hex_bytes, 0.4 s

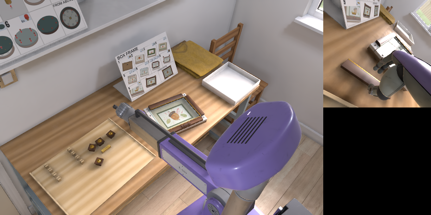R -54 1344 1115, -1 100 -1, 70 2 72, 38, tips 15 20 122, 24 73 123, 6 73 123, -9 32 79, -18 32 70. Base. Camera 1390, 5 73 68, 100 -6 0

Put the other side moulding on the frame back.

80980C92F80080080098E801803802800827800800827801800800800800800800800800800
